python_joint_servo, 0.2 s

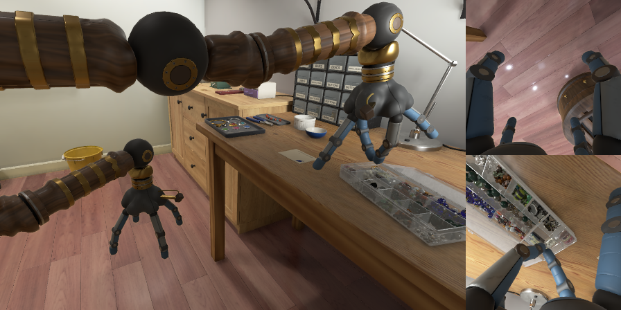R joints 7 82 26 23 -29 -91 -77, 977 -456 824, 19 -11 -98, 51 86 0, 0, tips 0 -6 179, 145 0 158, 0 12 180, -145 0 157. L joints -80 44 88 100 -45 -98 75, 586 22 497, 0 0 -100, 0 -100 0, 195, tips 0 110 179, 110 0 179, 0 -110 179, -110 0 179. Torso joints 92. Camera 345 -670 1051, 60 70 -37, 76 -65 1
right.servo_j([0.128, 1.436, 0.447, 0.406, -0.510, -1.584, -1.347])
right.gripper.move(0.000)
right.move_thumb(0.000, -0.006, 0.179)
right.move_index(0.145, 0.000, 0.158)
right.move_middle(0.000, 0.012, 0.180)
right.move_ring(-0.145, 0.000, 0.157)
left.servo_j([-1.388, 0.770, 1.529, 1.737, -0.780, -1.716, 1.301])
left.gripper.move(0.195)
left.move_thumb(0.000, 0.110, 0.179)
left.move_index(0.110, 0.000, 0.179)
left.move_middle(0.000, -0.110, 0.179)
left.move_ring(-0.110, 0.000, 0.179)
torso.move(0.092)

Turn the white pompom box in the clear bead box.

right.servo_j([0.119, 1.413, 0.449, 0.446, -0.505, -1.590, -1.363])
right.move_thumb(0.000, -0.007, 0.179)
right.move_index(0.146, 0.000, 0.158)
right.move_middle(0.000, 0.009, 0.179)
right.move_ring(-0.146, 0.000, 0.157)
